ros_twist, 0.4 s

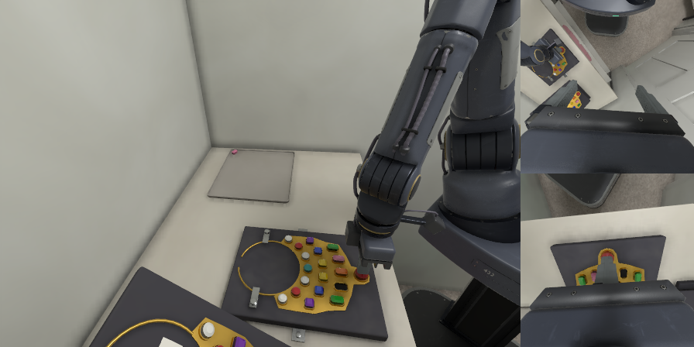R 369 -248 52, -1 0 -100, 76 65 0, 0. L 376 31 466, 0 0 -100, 0 100 0, 110. Base. Camera 722 -117 518, -50 -65 -57, -77 64 -5

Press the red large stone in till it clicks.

right_twist: {linear: {x: 0.000, y: 0.000, z: -0.009}, angular: {x: 0.00, y: 0.00, z: 0.00}}
right_gripper: {position: 0.000}
left_twist: {linear: {x: 0.000, y: 0.000, z: 0.000}, angular: {x: 0.00, y: 0.00, z: 0.00}}
left_gripper: {position: 0.110}
cmd_vel: {linear: {x: 0.000, y: 0.000}, angular: {z: 0.000}}
